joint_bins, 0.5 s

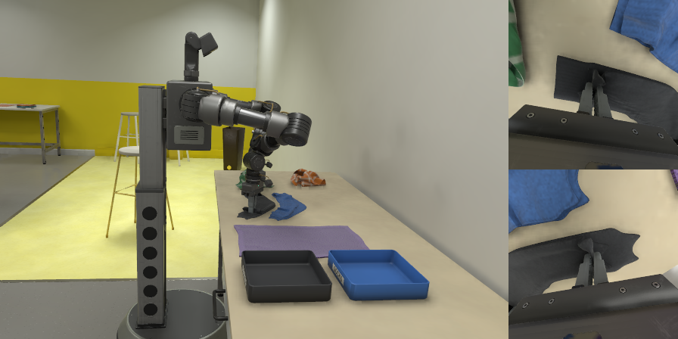R joints 83 20 -122 133 -68 -28 57, 310 -178 838, 0 0 -100, -59 -80 0, 5. L joints 83 5 -115 115 -69 -17 38, 358 65 838, 0 0 -100, 33 -94 -1, 6. Torso joints 783. Base. Camera 57 -1819 1385, 15 96 -22, 99 -14 5

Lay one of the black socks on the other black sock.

127 133 126 133 128 124 127 74 130 132 124 134 131 125 130 73 127 128 128 128
